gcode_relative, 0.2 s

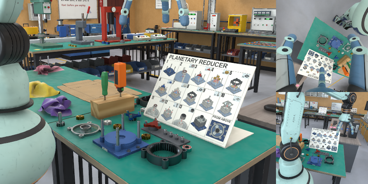R 260 -323 433, 0 0 -100, 0 100 0, 142, tips 0 -82 147, 71 41 147, -71 41 147. Base. Camera -235 -821 452, 63 73 -27, 75 -66 0

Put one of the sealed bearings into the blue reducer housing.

G91 G1 X2.7 Y0.8 Z-4.2 A0.0 B0.0 C-0.5 S129.4
M100 (thumb) 0.0 12.0 0.0
M100 (index) -10.0 -6.0 0.0
M100 (middle) 10.0 -6.0 0.0
